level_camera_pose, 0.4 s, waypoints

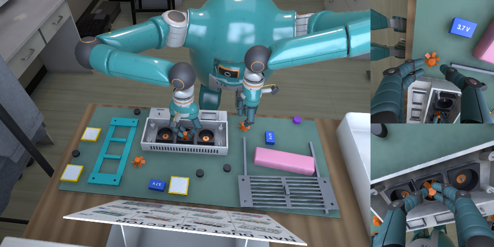R -23 672 537, 0 100 0, -94 0 33, 7, tips 0 -15 145, 12 7 146, -12 10 146. L 179 659 584, 0 100 0, 4 0 -100, 30, tips 0 24 145, 12 -23 146, -12 -23 146. Base. Camera 1519, -3 76 65, 100 3 0
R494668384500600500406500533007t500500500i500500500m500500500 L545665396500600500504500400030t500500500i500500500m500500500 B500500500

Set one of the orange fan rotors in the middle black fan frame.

R494668384500600500406500533006t500498500
